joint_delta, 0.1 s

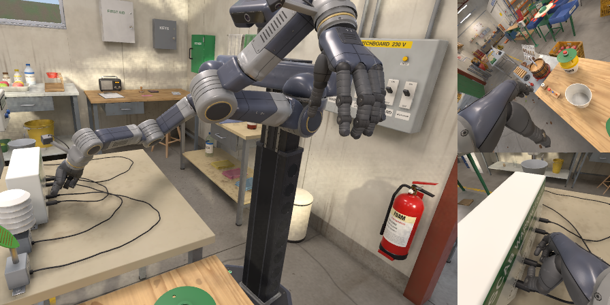R joints 31 56 -63 66 12 -89 135, 653 -310 56, 54 11 -84, -17 -96 -24, 14, tips 18 26 107, 17 67 108, 6 44 74, -10 41 63, -22 39 58. L joints -5 106 36 95 -87 -111 -34, 360 449 459, 4 1 -100, -52 -85 -3, 96, tips 15 12 123, 21 -106 124, 4 -106 125, -13 -107 122, -28 -104 102. Torso joints 607. Base. Camera 760 668 555, -62 -69 -36, -76 65 7

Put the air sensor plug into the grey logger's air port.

R520498491580478429498499t500501500i500500500m500500501r500500502l501500501
